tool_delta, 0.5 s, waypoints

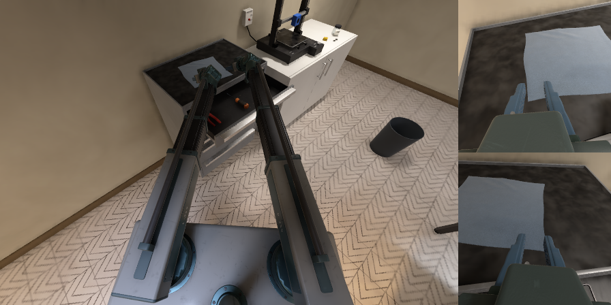R 5 580 995, -42 54 73, 86 -1 51, 28. L -177 577 888, -43 53 73, 86 0 51, 28. Camera 754, 0 83 56, 100 0 0

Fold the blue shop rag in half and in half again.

R484500510500501500500 L484500509500501500500
